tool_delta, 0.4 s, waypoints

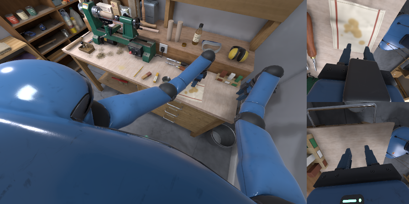R 601 608 380, -1 100 0, -35 0 -94, 41. L 304 607 496, 0 100 0, -35 0 -94, 41. Base. Camera 902, 0 88 48, 100 0 0

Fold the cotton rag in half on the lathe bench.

R380487520500500500500 L430481537 B500500500
